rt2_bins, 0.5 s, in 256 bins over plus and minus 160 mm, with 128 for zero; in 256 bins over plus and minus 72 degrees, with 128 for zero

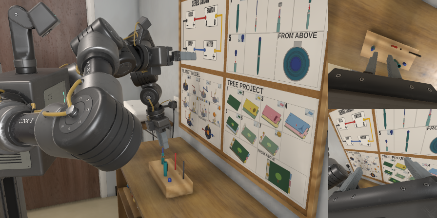R 509 -103 486, 73 68 -7, 68 -72 13, 110. L 485 114 142, 21 7 -97, 39 -92 2, 25. Camera 424 -907 540, 6 97 -24, 100 -7 -1

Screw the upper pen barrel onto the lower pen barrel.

0 128 128 128 128 128 128 0 128 93 127 122 141 158 197
